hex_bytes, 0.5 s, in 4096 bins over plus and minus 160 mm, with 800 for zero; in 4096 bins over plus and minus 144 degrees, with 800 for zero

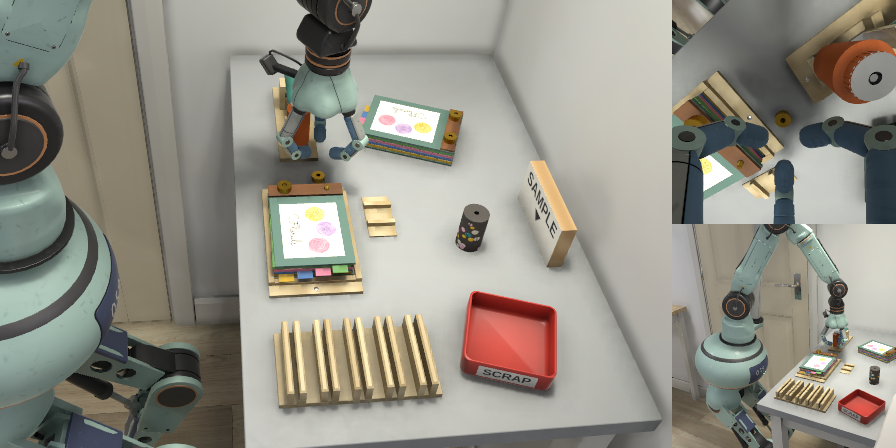R 28 703 831, -1 100 -1, 85 1 52, 31, tips 0 -23 133, 21 12 133, -20 12 133. Base. Camera 1558, 5 72 70, 100 -7 0

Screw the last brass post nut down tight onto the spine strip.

80E7F889A8008007F5D058008137F37DE7F57F78197EE7F3800800800
